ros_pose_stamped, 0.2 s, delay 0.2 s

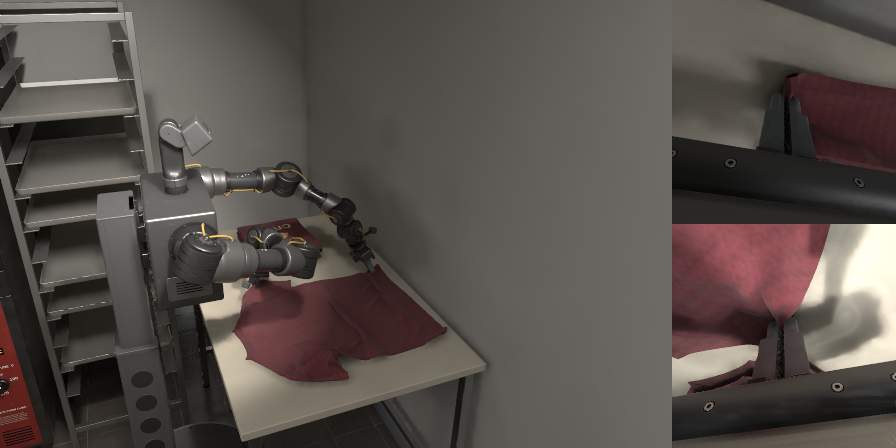R 301 259 18, 14 48 -87, -96 27 0, 4. L 741 200 23, 45 2 -89, 9 -100 2, 3. Base. Camera -16 -1478 1079, 31 85 -43, 94 -34 1
right_pose: {position: {x: 0.3012, y: 0.2585, z: 0.0177}, orientation: {x: -0.582, y: 0.771, z: 0.157, w: 0.206}}
right_gripper: {position: 0.0036}
left_pose: {position: {x: 0.7414, y: 0.1995, z: 0.0228}, orientation: {x: -0.972, y: -0.045, z: -0.232, w: 0.001}}
left_gripper: {position: 0.0027}
base: {forward: 0.0000, left: 0.0000, turn_left: 0.000}

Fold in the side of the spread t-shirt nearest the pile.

right_pose: {position: {x: 0.3017, y: 0.2571, z: 0.0357}, orientation: {x: -0.598, y: 0.761, z: 0.151, w: 0.201}}
right_gripper: {position: 0.0055}
left_pose: {position: {x: 0.7413, y: 0.1989, z: 0.0306}, orientation: {x: -0.971, y: -0.046, z: -0.236, w: -0.004}}
left_gripper: {position: 0.0052}
base: {forward: -0.0001, left: 0.0000, turn_left: 0.000}
